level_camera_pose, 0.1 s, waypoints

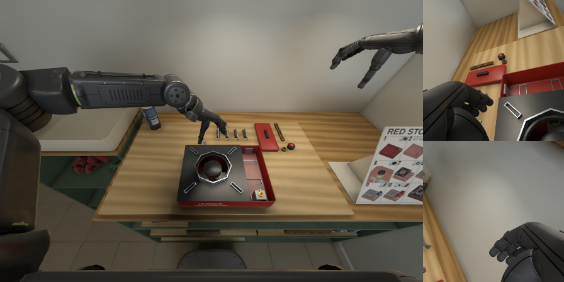R 358 160 390, -16 95 26, -50 -31 81, 71, tips 6 -12 102, 17 71 105, 3 73 105, -11 77 102, -23 76 91. L 3 359 342, 5 98 -21, -85 -6 -52, 81, tips 13 10 103, 18 -89 104, 3 -89 105, -10 -90 102, -24 -88 86. Base. Head 0 48. Camera 567, 0 74 67, 100 0 0
R589540347484595526450469581071t500500500i500500500m500500500r500500500l500500500 L501590336505598479415494448081t500500500i500500500m500500500r500500500l500500500 B500500500 E500500

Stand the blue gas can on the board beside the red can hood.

R590540347484595525449470581071r501500500 L487582344518594473427494431081 E496500
